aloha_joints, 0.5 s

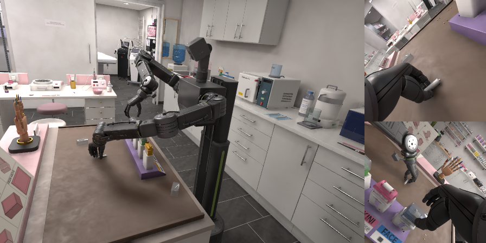R joints 126 34 -116 135 69 -70 101, 422 -67 1031, 0 0 -100, 100 8 0, 40, tips 12 13 104, 18 66 105, 3 66 105, -10 66 102, -23 68 92. L joints 82 21 -100 59 120 -49 -54, 613 46 863, 0 0 -100, -21 98 0, 12, tips 13 -27 105, 18 -52 106, 3 -51 106, -11 -52 102, -23 -53 92. Torso joints 705. Base. Camera 680 1060 1452, -42 -84 -35, -91 41 10
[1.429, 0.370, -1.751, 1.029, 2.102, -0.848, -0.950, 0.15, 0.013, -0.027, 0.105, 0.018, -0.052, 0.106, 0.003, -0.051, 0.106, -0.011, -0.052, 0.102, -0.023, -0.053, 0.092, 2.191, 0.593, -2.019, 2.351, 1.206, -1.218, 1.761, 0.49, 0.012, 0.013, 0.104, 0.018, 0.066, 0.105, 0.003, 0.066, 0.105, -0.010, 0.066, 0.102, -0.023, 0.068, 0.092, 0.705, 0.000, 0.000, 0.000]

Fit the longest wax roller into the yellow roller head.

[1.451, 0.385, -1.787, 1.057, 2.126, -0.826, -0.939, 0.00, 0.014, -0.040, 0.101, 0.017, -0.042, 0.104, 0.003, -0.047, 0.105, -0.011, -0.042, 0.102, -0.023, -0.044, 0.092, 2.133, 0.628, -2.065, 2.078, 1.226, -1.066, 1.445, 0.83, 0.012, -0.002, 0.104, 0.018, 0.081, 0.105, 0.003, 0.081, 0.105, -0.010, 0.082, 0.102, -0.024, 0.082, 0.089, 0.705, 0.000, 0.000, 0.000]
